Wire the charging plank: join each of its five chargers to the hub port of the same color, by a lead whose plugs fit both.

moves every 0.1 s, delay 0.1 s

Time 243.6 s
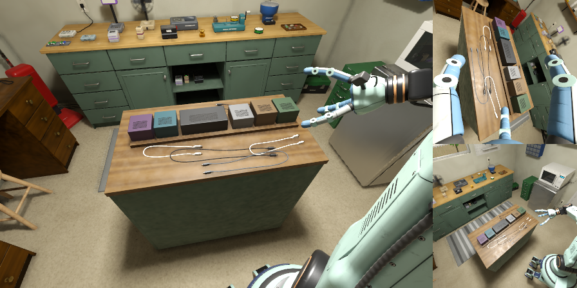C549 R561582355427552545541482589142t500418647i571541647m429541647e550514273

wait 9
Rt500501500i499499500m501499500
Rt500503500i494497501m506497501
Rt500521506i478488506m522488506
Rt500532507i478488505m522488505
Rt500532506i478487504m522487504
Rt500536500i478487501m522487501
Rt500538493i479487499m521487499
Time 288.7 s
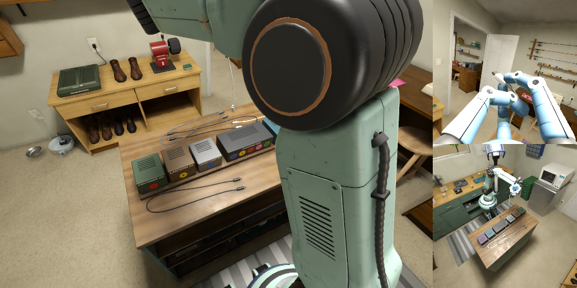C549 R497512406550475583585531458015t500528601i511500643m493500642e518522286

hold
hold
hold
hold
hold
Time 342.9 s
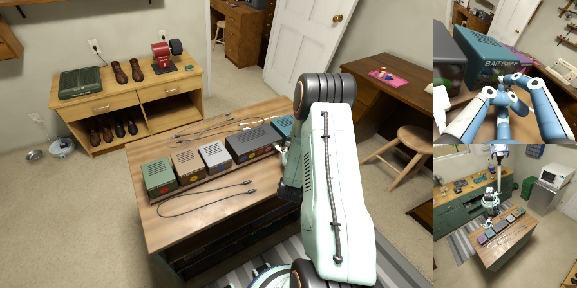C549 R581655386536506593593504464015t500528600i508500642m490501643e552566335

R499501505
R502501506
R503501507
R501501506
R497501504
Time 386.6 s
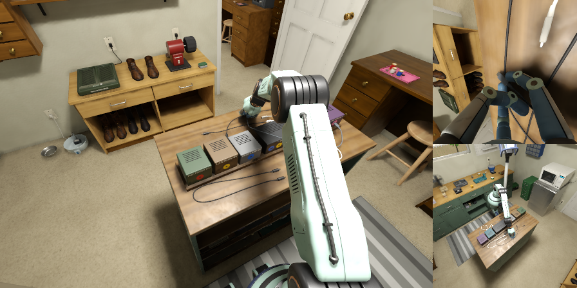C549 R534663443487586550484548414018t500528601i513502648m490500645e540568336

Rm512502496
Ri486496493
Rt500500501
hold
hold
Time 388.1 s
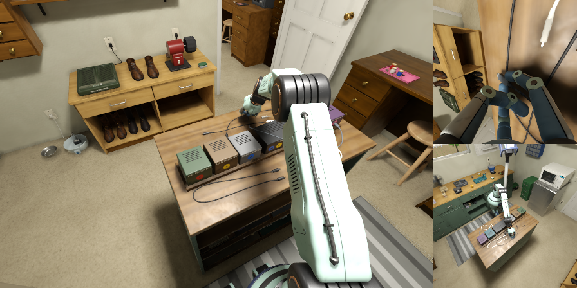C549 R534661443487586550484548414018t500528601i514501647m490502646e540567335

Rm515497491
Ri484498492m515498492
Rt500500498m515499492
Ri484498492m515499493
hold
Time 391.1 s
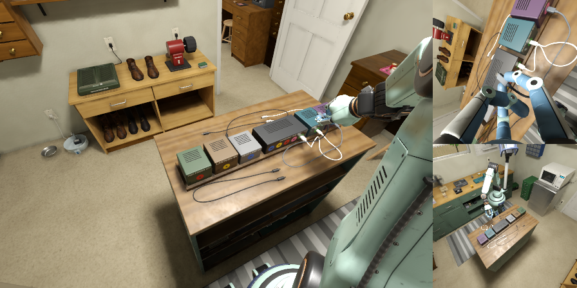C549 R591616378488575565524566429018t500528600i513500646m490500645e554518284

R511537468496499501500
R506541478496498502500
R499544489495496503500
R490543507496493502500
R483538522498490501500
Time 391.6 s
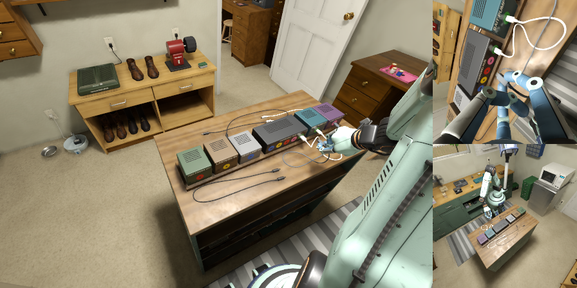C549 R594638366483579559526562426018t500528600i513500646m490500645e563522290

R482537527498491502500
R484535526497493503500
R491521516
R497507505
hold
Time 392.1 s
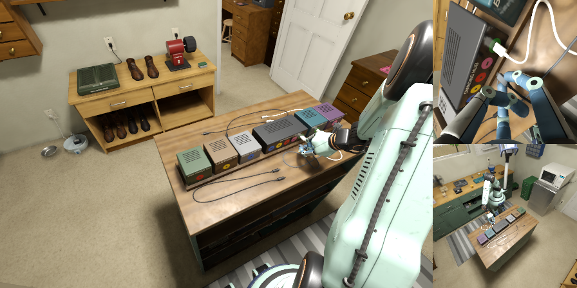C549 R586654377473580553533560427018t500528600i513500646m490501645e569534306

hold
hold
R500500501
R499501502
R498502504
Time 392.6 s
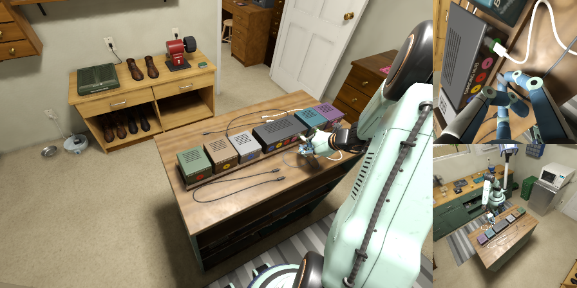C549 R586654378473580554533560427018t500528600i513500646m490501645e570534306

R498502505
R498502505501500499500
R498502504
R498502504
R498503505
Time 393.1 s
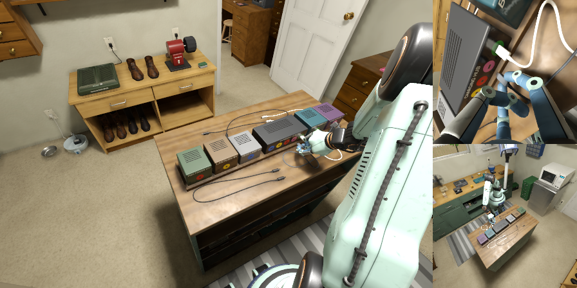C549 R585655380474580554533560427018t500528600i513500646m490501645e569535308

R498503505
R498502505500500499500
R498502505
R498502504
R499501503501500500500
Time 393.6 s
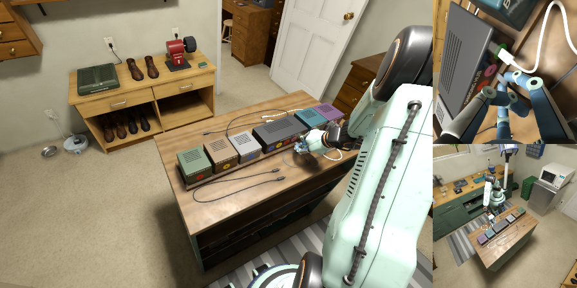C549 R584657383474580554534560427018t500528600i513500646m490501645e569536309

R500500502
R499500502
hold
R499500501
R500500502
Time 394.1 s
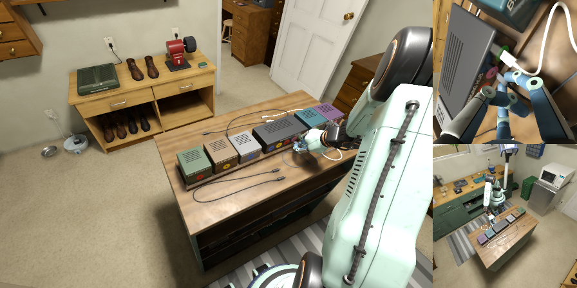C549 R583657384474580555534560428018t500528600i513500646m490501645e568537310

R500500502
R499500501
R499500501
R499500502
R499500502
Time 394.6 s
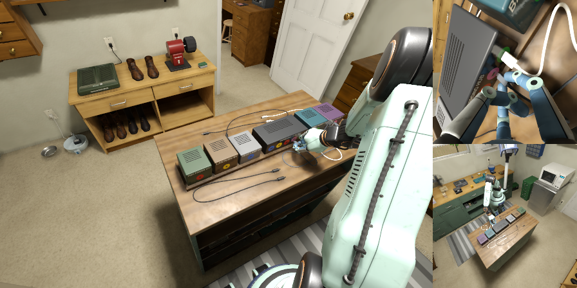C549 R583657385474580555534560428018t500528600i513500646m490501645e568537310

R500500500
hold
hold
hold
hold
hold
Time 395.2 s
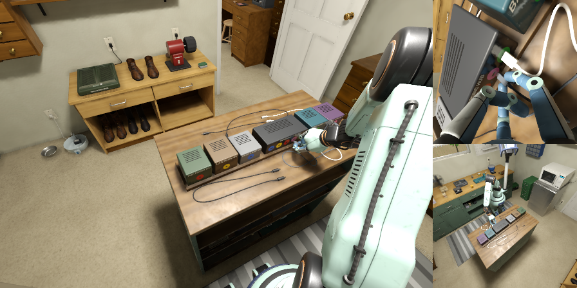C549 R583657385474580555534560428018t500528600i513500646m490501645e568537310

R500500499
R501500497
R501498497
R501497499
R500496500
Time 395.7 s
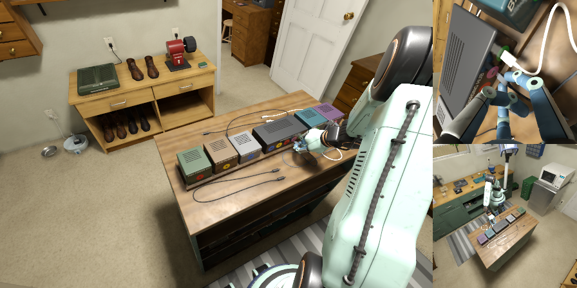C549 R583656384474580555534560428018t500528600i513500646m490501645e568537310

R500496500
R499497501
R499499502
R499500502
R499500502
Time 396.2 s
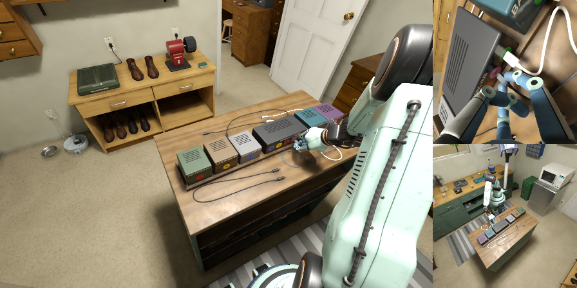C549 R583655384474580555534560428018t500528600i513500646m490501645e568536309

R500499501
R500499501
R499500501
R499501500
R499502501
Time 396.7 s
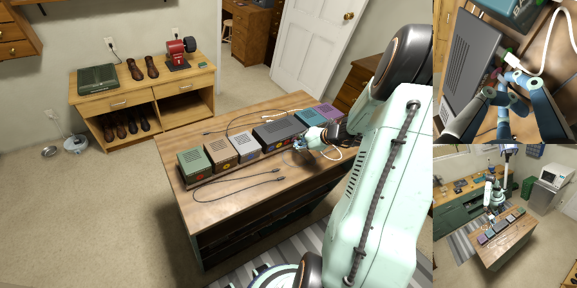C549 R583655385474580555534560428018t500528600i513500646m490501645e567536309

hold
R500501501
R501500502
R501499502
R501498502
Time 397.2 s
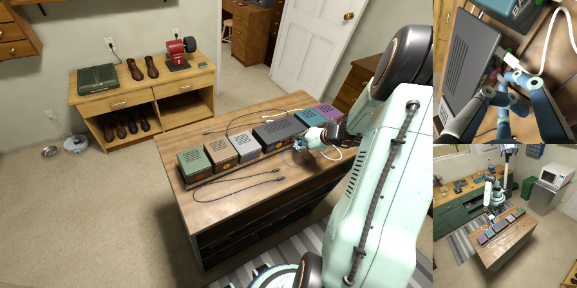C549 R583655385474580555534560428018t500528600i513500646m490502645e568536310

R500498502
R498499502
R497501502
R496503501
hold
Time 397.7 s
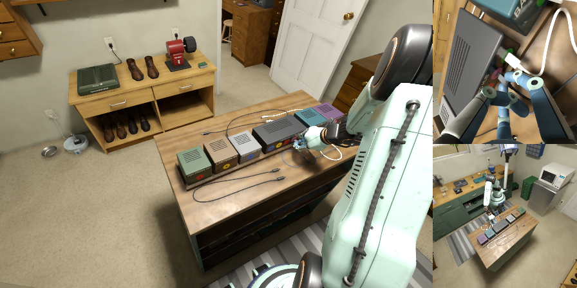C549 R582655385475580555534560428018t500528600i513501646m490502645e567536310

R498501503
R499499504
R500498504500500500500
hold
R499501503
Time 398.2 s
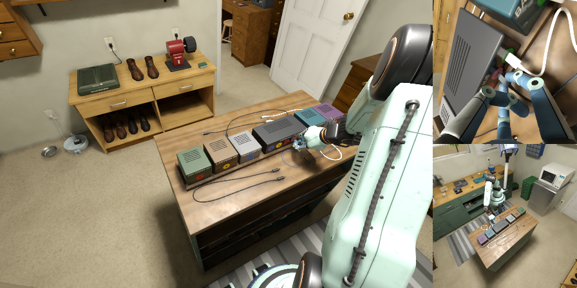C549 R582654386475580555534560428018t500528600i513502646m490503646e567536310

hold
hold
hold
R500501500
R501500498
R502499498
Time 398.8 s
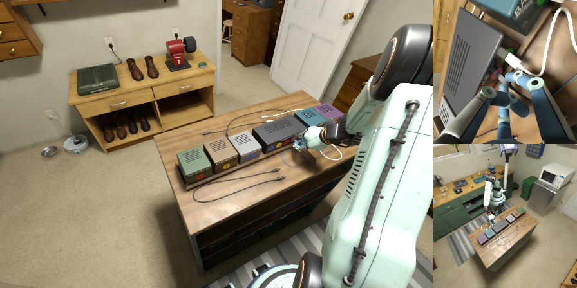C549 R583655385475580555534560428018t500528600i513502646m490503646e567536310

R502498499
R501498500
R500499502
hold
R499500502
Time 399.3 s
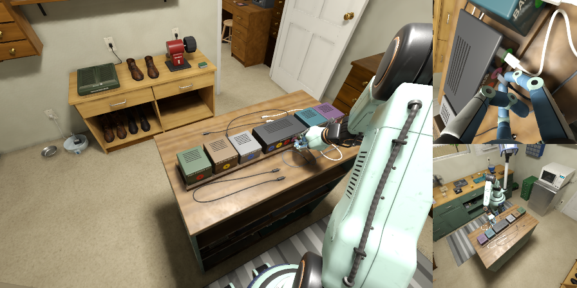C549 R583654385475580555534560428018t500528600i513500646m490502645e567536309

hold
R500499502
R499500501
hold
R499502501
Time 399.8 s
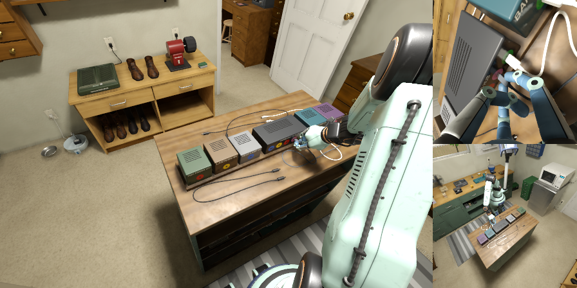C549 R583654385475580555534560428018t500528600i513501646m490502645e567536309

hold
R500501502
hold
R501499502
R501498502
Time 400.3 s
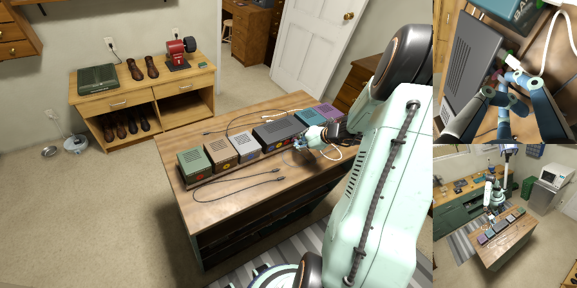C549 R583654386475580555534560428018t500528600i513501646m490503645e567536309

R500500502
R499502502
R498502502
R496500501
R496499501
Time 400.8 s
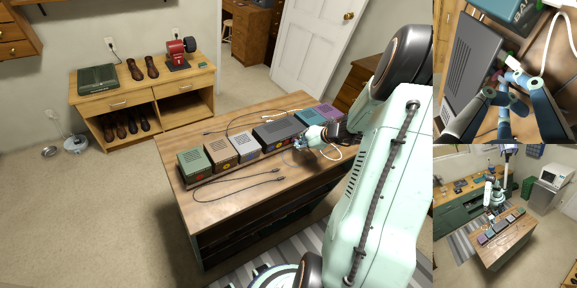C549 R583654386475580555534560428018t500528600i513500646m490504645e567536310

R496498502
R498499503
hold
R499501503
R499502503
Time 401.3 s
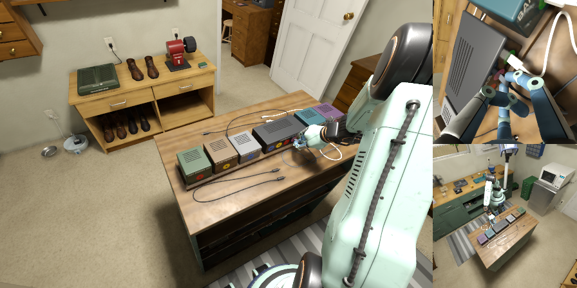C549 R582653386475580555534560428018t500528600i513501646m490504646e567536309

hold
R499501503
hold
hold
R499501504
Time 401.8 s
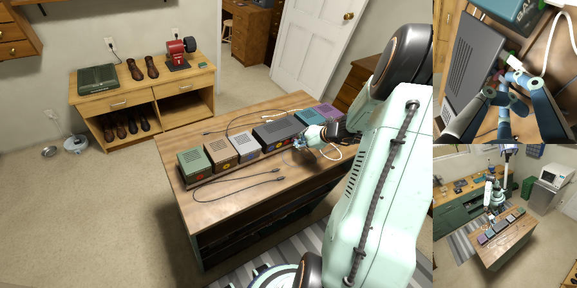C549 R583654386475580555534560428018t500528600i513501646m490504646e567536310

R499502505
hold
hold
R497500504
R496498504
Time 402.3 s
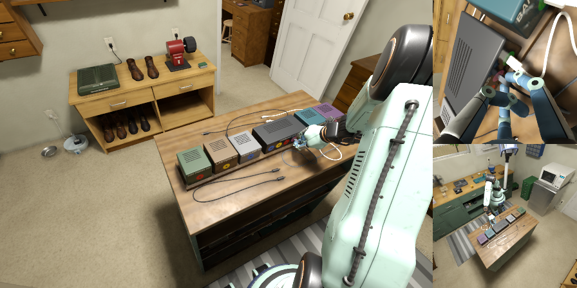C549 R583654387475580555534560428018t500528600i513502646m490505646e567536310

R495499503
hold
R496502504
R497503504
R499503505
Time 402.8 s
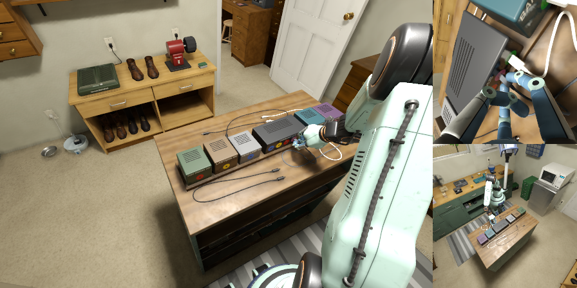C549 R582654387475580555534560428019t500528600i513503647m490505646e566536310

R500501505
R500499504
R500498504
hold
R498499504
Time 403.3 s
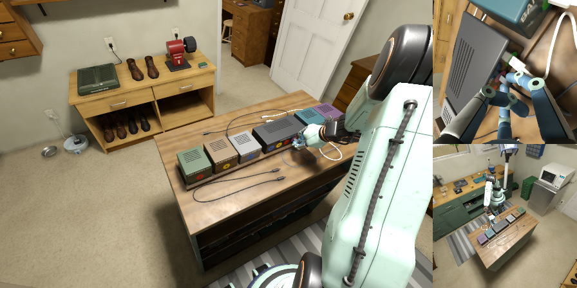C549 R582654387475580555534560428019t500528600i513504646m490506646e567536310

R498500503
R498501503
R499501502
R500501501
R500501501
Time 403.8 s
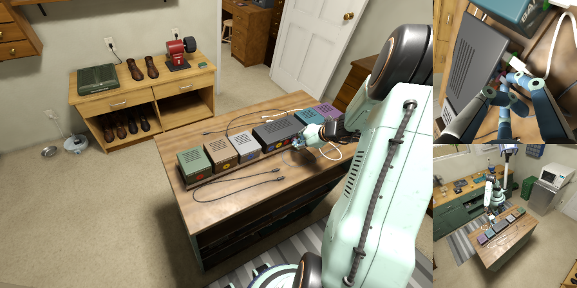C549 R582654387475580555534560428019t500528600i513504646m490506646e566536310

hold
hold
R500500499
R501500497
R501500497
hold
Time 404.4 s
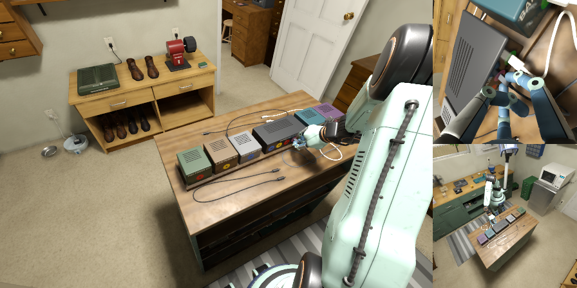C549 R582654386475580555534560428018t500528600i513502646m490503646e567536309

R501499499
hold
Ri503503499m497503499
Rt500500501i508505499m492505499
hold
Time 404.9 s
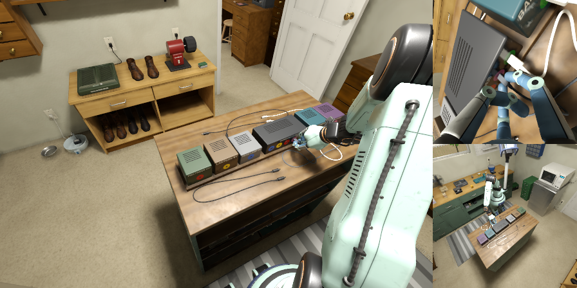C549 R582654386475580555534560428020t500528600i514501646m488503645e567536309

Rt500500502i508505499m492505499
Ri504504501m496503501
Ri501502501m499501501
Ri499501503
Ri498500503m502499501
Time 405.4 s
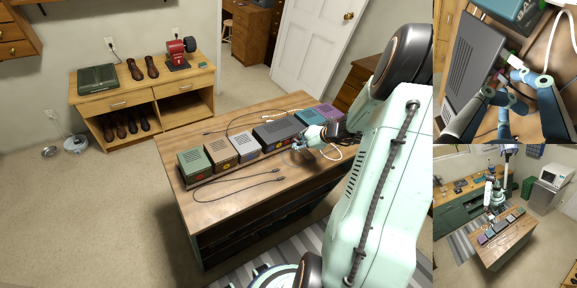C549 R583654386475580555534560428031t500528602i521507645m481508645e567536309

Ri497500502
hold
Ri499501499m501501500
Ri500502499
Ri500503499m501502500
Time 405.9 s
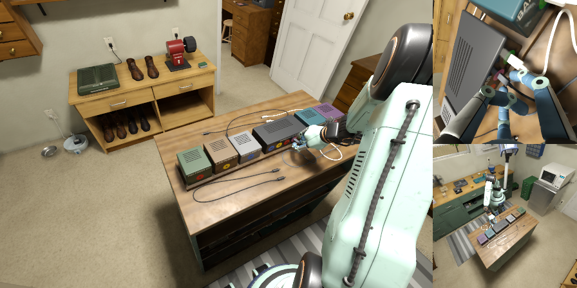C549 R583654386475580555534560428028t500528602i518507647m482508646e567536309

R500499498500501500500
R501489490499506500500m501501501
R502480482497512499500
R498482479496515500500
R493489481495516500500
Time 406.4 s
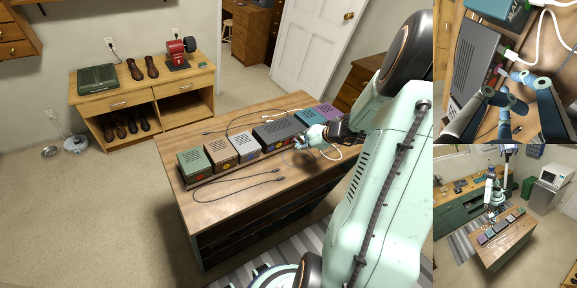C549 R583648381482581556525558423029t500528602i518510647m483509647e564531304

R492494484495517500500
R491496485495517501500
R489497486495517501500
R489498486495518500500
R489499486496518500500
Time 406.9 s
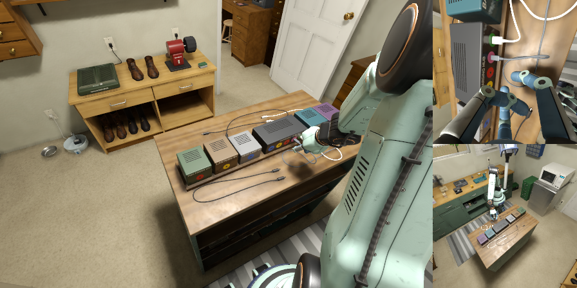C549 R579645372498586552497552414029t500528602i519510647m484509647e554523296

R489500487497518500500
R490500487498518499500
R490500487498518499500
R489500487499518499500
R489500486500517499500
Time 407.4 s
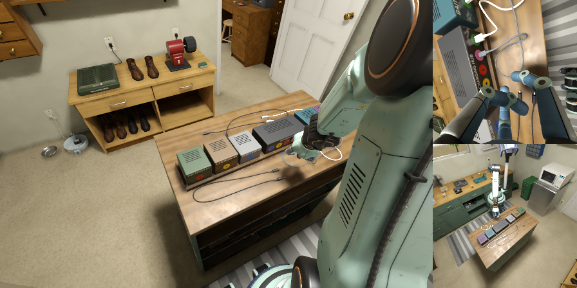C549 R573645364516588546467548419029t500528602i519510647m484509647e547520290

R489500486500517498500
R489500486502518498500
R489501485502518497500
R489500486503517497500
R487500484504518497500
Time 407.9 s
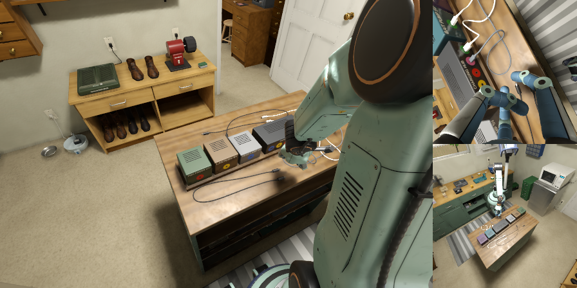C549 R568645356533585540444552435029t500528602i519510647m484509647e541518286

R486500483504517496500
R485502481504516495500
R485505480505516494500
R486514481504515492500
R487522485502513491500
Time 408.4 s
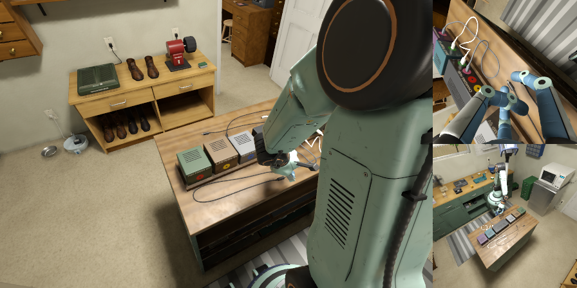C549 R560646346552578534433562460029t500528602i519510647m484509647e534519287

R492516491500507494500
R498505497
R501501499
hold
Rt500497511m498501500
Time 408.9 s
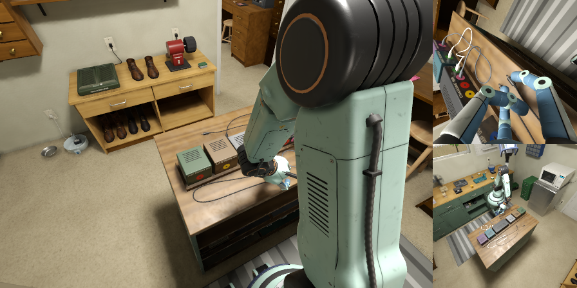C549 R558651342560574530434567467029t500528602i519510647m484509647e527524295

Rt500484528
Rt500481528
Rt500481520
Rt500479515
Rt500471518
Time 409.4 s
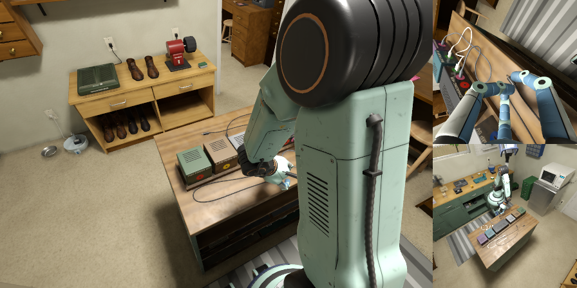C549 R558651342560574530434567467017t500508632i519510647m482510647e527524295

Rt500470515
Rt500470510
Rt500470505
Rt500470502
Rt500471499
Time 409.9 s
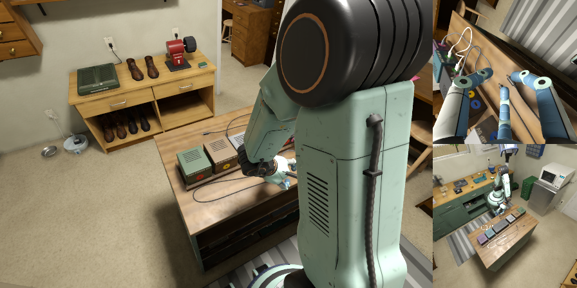C549 R558651342560574530434567467037t500462652i519510647m482510647e527524295

Rt500471497
Rt500471494
Rt500491497
Rt500496498
Rt500489497
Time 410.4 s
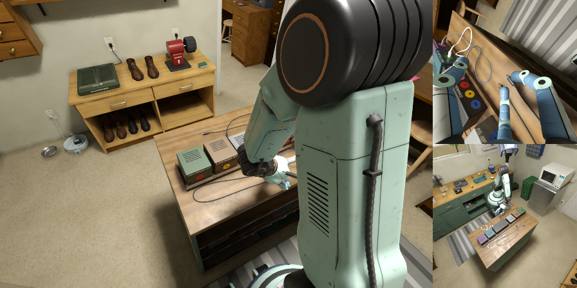C549 R558651342560574530434567467061t500426647i519510647m482510647e527524295

Rt500482494
Rt500483493
Rt500485493
Rt500490495
Rt500492496
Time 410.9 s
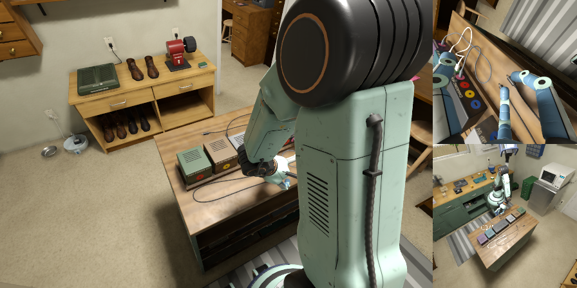C549 R558651342560574530434567467075t500405639i519510647m482510647e527524295

Rt500492495
Rt500493496
Rt500494496
Rt500498498
Rt500501500
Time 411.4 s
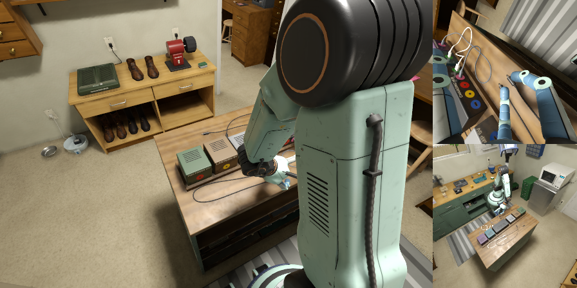C549 R558651342560574530434567467083t500394633i519510647m482510647e527524295

Rt500501500
R500502501t500499500
R500504503
R499504504
R499504503t500501501
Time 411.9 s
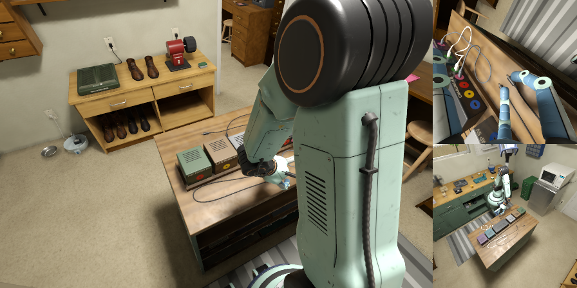C549 R558653343560574530434567467083t500393633i519510647m482510647e527525296

R500504503
R500504503500501501500
R500504503t500501501
R500504503t500501500
R499504504
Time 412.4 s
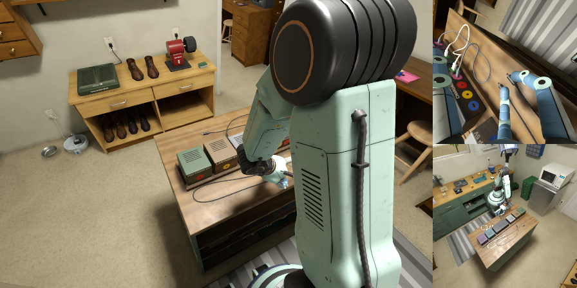C549 R558655345560575529433567467082t500394634i519510647m482510647e527526299

R499504504
R500505503t500498499
R500505503t500498499
R499504503
R499504502t500501501
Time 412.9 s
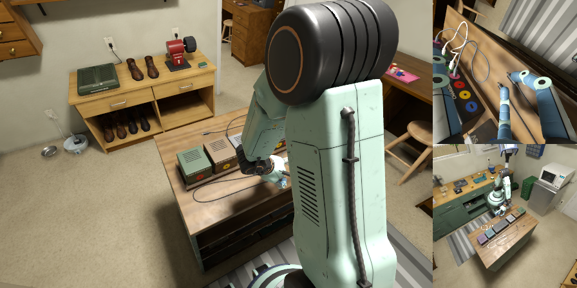C549 R557657347560575529433567467083t500393633i519510647m482510647e526528302

R500505502
R500505502
R500505501t500501500
R500505501
R500505501
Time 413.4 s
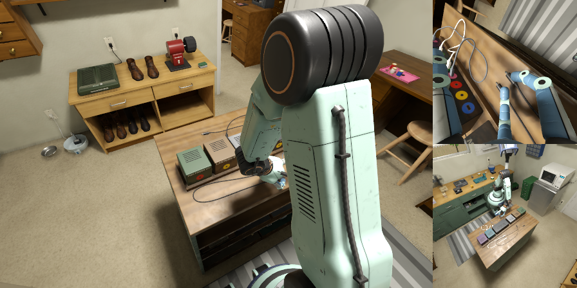C549 R557660348560575529433567467082t500395634i519510647m482510647e525531304

R499505500t500498499
R500505500
R501504500
R501504500t500502501
R501504500
